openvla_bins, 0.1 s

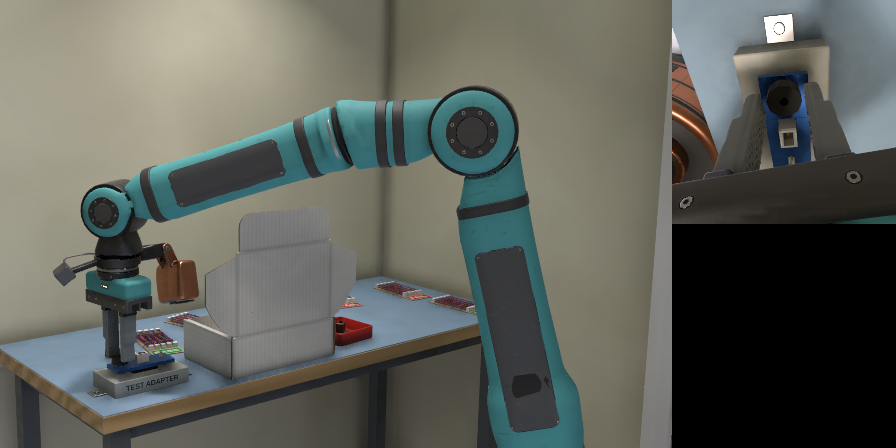R -336 197 1414, -1 99 17, -74 -12 66, 30. Camera 498, 2 -99 -17

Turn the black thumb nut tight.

128 128 128 129 87 121 70
